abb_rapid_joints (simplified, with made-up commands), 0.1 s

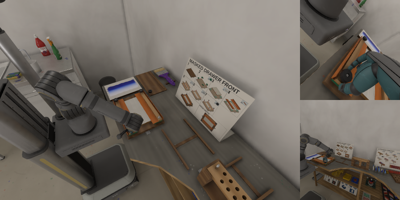R joints 88 25 44 113 10 75 -138, 288 -175 59, 1 0 -100, -1 100 0, 24, tips 11 15 104, 13 65 105, 6 36 57. Torso joints 513. Base. Camera 233 -615 703, 28 65 -71, 89 -45 -5
MoveAbsJ [87.9,25.0,43.8,113.1,9.5,74.9,-138.0], v10, fine, tool0;
g_MoveTo 23.5;
Set_thumb [11.0,14.7,104.1];
Set_index [12.9,65.4,105.2];
Set_middle [5.7,36.3,56.9];
Set_torso [512.8];
Set_base [0.0,0.0,0.0];

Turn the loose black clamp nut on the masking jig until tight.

MoveAbsJ [81.8,29.7,45.4,108.1,-2.0,82.8,-146.8], v300, fine, tool0;
g_MoveTo 23.8;
Set_thumb [12.2,14.1,104.1];
Set_index [12.9,65.2,105.2];
Set_middle [5.7,36.3,61.9];
Set_base [-0.1,0.0,0.0];
